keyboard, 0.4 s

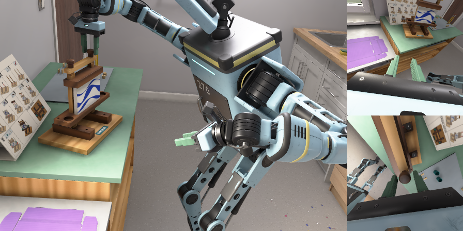R -302 428 1371, 0 100 -1, -94 0 34, 42. L 72 517 871, -72 49 49, 57 0 82, 32. Base. Camera 765, 4 45 89, 100 -8 0

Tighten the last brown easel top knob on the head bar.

R> f1 q46
